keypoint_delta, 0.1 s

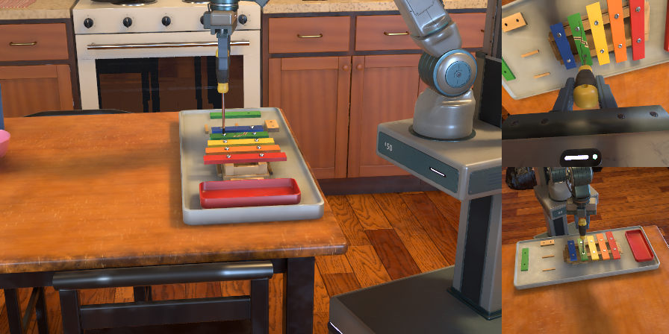R -63 388 1670, -2 100 0, -9 0 -100, 31. Camera 630, 0 36 93, 100 1 0

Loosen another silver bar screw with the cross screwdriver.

R500507501494500469506500531
